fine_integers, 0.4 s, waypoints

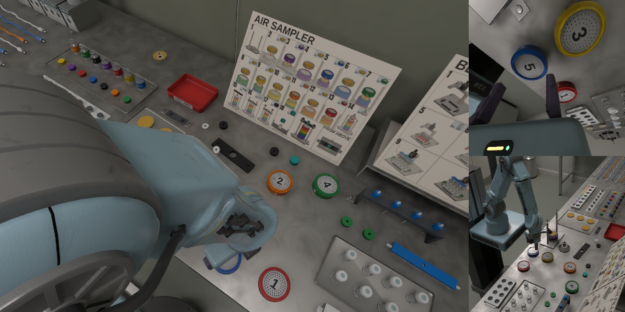R 407 -84 75, 0 0 -100, 93 -38 0, 72. Base. Camera 285 -125 664, 45 26 -86, 55 -83 4
40737,-8351,7460,26059,17514,45,7199,0,0,0

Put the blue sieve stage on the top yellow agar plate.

40704,-8180,4133,26062,17495,61,7200,4,24,0
